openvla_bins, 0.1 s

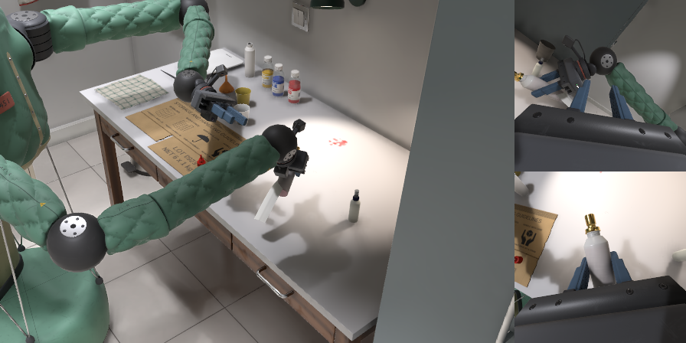R 87 -4 1555, 18 30 94, 94 22 -25, 37. L -53 -131 1465, 64 49 -60, -67 -3 -74, 36. Camera 1014, 1 -81 -58

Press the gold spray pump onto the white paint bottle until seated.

138 133 132 115 123 127 78 128 128 128 128 128 128 84
